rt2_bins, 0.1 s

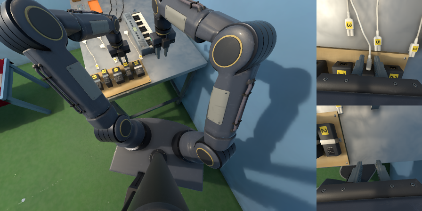R 488 79 132, 0 0 -100, 56 -83 0, 34. L 484 320 40, 0 0 -100, 56 -83 0, 24. Camera 28 12 570, 35 7 -93, 19 -98 0

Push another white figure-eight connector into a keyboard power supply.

0 128 128 128 128 128 128 177 127 133 134 128 128 128 177
